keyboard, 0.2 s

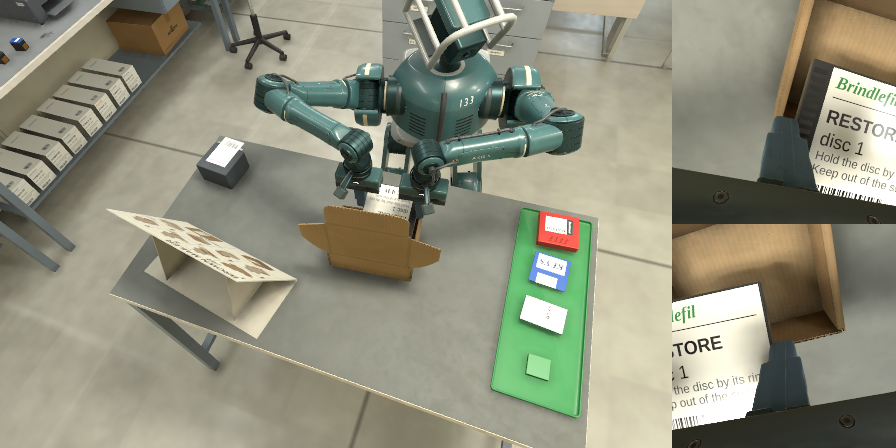R -17 907 681, 2 100 0, -95 1 30, 0. L 132 905 632, 0 100 0, -97 0 25, 0. Base. Camera 1059, -8 83 56, 100 9 0

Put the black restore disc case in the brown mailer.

B -2 -7 -0.1
